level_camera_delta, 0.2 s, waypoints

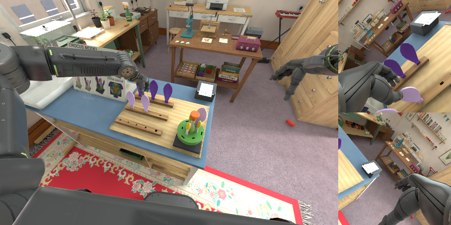R 357 256 307, 0 100 0, 12 0 99, 81, tips 13 -10 103, 18 89 104, 3 90 105, -11 90 102, -24 88 86. L -127 426 472, -5 99 -13, -34 -14 -93, 18, tips 12 -24 104, 20 -55 105, 5 -55 105, -8 -34 56, -18 -33 50. Base. Head 7 52. Camera 588, 0 79 62, 100 0 0

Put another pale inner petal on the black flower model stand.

R500500500 L500523496500500499500t500500500i500501500m500501500r500500500l500500500 B500500500
